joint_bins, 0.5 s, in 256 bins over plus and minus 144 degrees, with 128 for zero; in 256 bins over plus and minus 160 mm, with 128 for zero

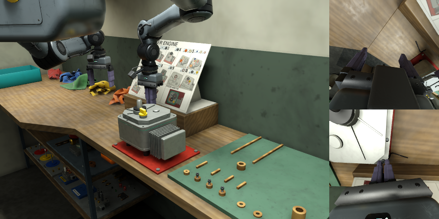R joints 74 10 -100 67 -72 -9 162, 514 -49 148, 0 0 -100, 26 96 0, 9. L joints 41 -7 25 58 -79 -111 62, 590 229 193, 0 0 -100, 0 -100 0, 94. Torso joints 658. Base. Camera -513 -499 521, 88 34 -34, 34 -94 -4

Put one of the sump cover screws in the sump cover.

130 127 123 128 131 131 104 66 128 128 128 128 128 128 128 255 128 128 128 128
